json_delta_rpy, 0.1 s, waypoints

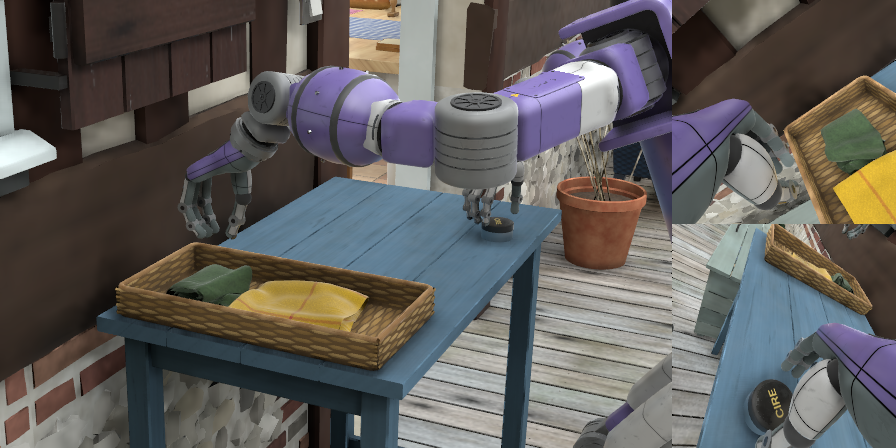R 327 -183 828, 0 0 -100, 37 93 0, 76, tips 15 1 124, 21 92 125, 4 92 125, -13 93 122. L 558 401 942, 0 0 -100, -100 1 0, 16, tips 15 -32 124, 21 -62 125, 4 -63 125, -12 -63 122. Base. Camera -189 1675 1450, 39 -86 -32, -91 -41 1

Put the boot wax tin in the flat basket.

{"right": {"position": {"x": 0.6, "y": -0.2, "z": -20.5}, "rotation": {"roll": 0.0, "pitch": -0.1, "yaw": -0.2}, "grip": 0.78, "thumb": {"thumb_x": 0.1, "thumb_y": 0.3, "thumb_z": 0.0}, "index": {"index_x": 0.0, "index_y": 0.5, "index_z": 0.0}, "middle": {"middle_x": 0.0, "middle_y": 0.2, "middle_z": 0.0}, "ring": {"ring_x": 0.0, "ring_y": -0.3, "ring_z": -0.1}}, "left": {"position": {"x": 0.0, "y": -0.2, "z": -0.2}, "rotation": {"roll": 0.0, "pitch": 0.4, "yaw": 0.0}, "thumb": {"thumb_x": 0.0, "thumb_y": -0.1, "thumb_z": 0.0}, "index": {"index_x": 0.1, "index_y": -0.6, "index_z": 0.8}, "ring": {"ring_x": 0.0, "ring_y": -0.2, "ring_z": 0.1}}, "base": {"forward": -0.4, "left": 0.1, "turn_left": 0.0}}
